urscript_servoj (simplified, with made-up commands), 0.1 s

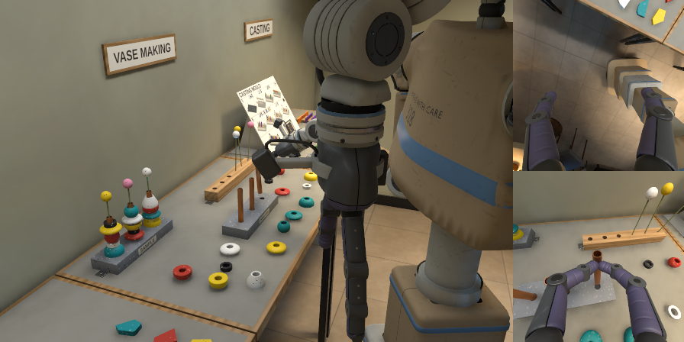R joints -6 -11 41 124 -5 -57 87, 364 -524 156, 67 -47 -58, -58 -82 0, 0, tips 0 -8 144, 0 7 144. L joints -16 147 18 119 -51 41 -118, 323 368 371, 0 0 -100, 0 -100 0, 126, tips 0 75 146, 0 -74 147. Torso joints 613. Base. Camera 418 744 640, -3 -93 -38, -100 3 -1
right: servoj([-0.1049, -0.1956, 0.7079, 2.1674, -0.0884, -1.0029, 1.5234])
right: rq_move(255)
right: set_thumb([0.000, -0.008, 0.144])
right: set_index([0.000, 0.007, 0.144])
left: servoj([-0.2832, 2.5577, 0.3175, 2.0705, -0.8926, 0.7108, -2.0626])
left: rq_move(0)
left: set_thumb([0.000, 0.075, 0.146])
left: set_index([0.000, -0.074, 0.147])
set_torso([0.613])
set_base([0.000, 0.000, 0.0000])

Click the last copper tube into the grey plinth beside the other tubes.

right: servoj([-0.1541, -0.1893, 0.7130, 2.1519, -0.1430, -0.9327, 1.6059])
right: set_thumb([0.000, 0.012, 0.132])
right: set_index([0.000, -0.022, 0.124])
left: servoj([-0.2837, 2.5566, 0.3175, 2.0728, -0.8921, 0.7083, -2.0613])
set_base([0.000, 0.000, 0.0003])
